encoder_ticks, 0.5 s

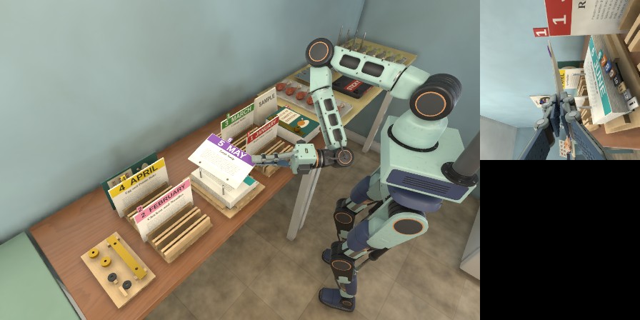R joints 21 83 34 139 146 103 28, 479 214 117, 91 42 1, 10 -20 -98, 3. Torso joints 431. Base. Camera 317 851 744, 24 -68 -69, -94 -35 2
2289,2988,2433,3633,3704,3215,2362,3,431,0,0,2048

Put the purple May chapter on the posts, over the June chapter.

2348,3203,2547,3575,3666,3231,2297,0,430,0,0,2048
